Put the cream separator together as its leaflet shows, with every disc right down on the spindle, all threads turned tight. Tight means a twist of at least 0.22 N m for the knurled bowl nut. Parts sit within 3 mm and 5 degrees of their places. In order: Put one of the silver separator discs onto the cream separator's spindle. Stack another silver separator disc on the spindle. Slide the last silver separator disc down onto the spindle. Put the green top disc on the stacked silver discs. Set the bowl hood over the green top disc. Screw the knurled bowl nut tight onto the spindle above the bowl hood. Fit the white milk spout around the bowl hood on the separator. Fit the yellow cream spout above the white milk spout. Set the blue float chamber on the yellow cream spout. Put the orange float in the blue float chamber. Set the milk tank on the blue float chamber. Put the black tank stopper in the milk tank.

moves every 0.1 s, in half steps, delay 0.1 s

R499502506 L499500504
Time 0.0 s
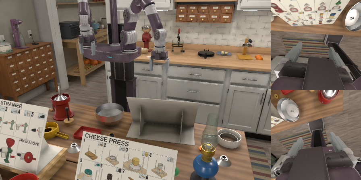C523 R409588619500600500410500544094e403482676 L533604570501600499410501544094e509495613

B500500496
B499502487
B498504474
B497505460
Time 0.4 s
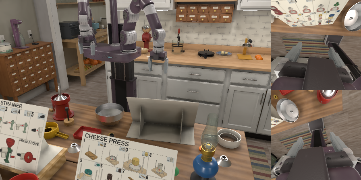C523 R408588621500600500412500547094e403482677 L531604568501600500411501546094e508495612

B496506449
B495508439
B494509432
B494510428
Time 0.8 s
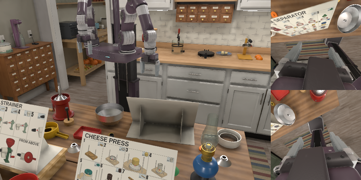C523 R403588628500600500420500560094e406482684 L515604556501600500420501560094e500495604

B494510425
B494510425
B495509429
R486504504 B496508435
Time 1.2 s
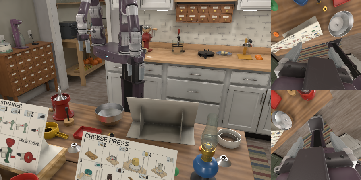C523 R397587641500600500438500578094e413482694 L488605544500600500437501578094e482494594

B496507442
B496506452
B497505464
B498504477
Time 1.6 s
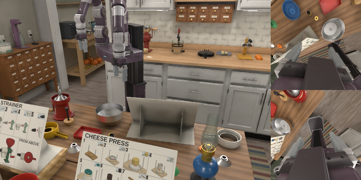C523 R395588649500600500449500586094e418482699 L472604541500600499449501586094e474494591

B499502490
B499501492
B499503482
B498506468
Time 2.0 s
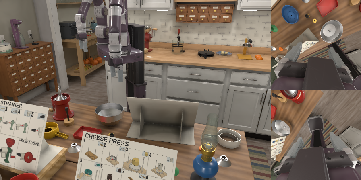C523 R394588651500600500453500588094e420482701 L467605540500600499452501588094e471494590

B498508455
B497510444
B496512435
B496513429
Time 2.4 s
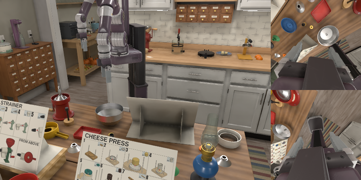C523 R394588659500600500466500594094e426482703 L449604538500600499466501594094e462494587

B496514426
B496514424
B496513427
B497513431
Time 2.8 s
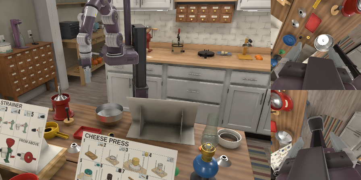C523 R396588670500600500488500599094e436482706 L423605539500600499487501599094e446494585

B497512438
L503500503 B497510447
B497507458
B498505472
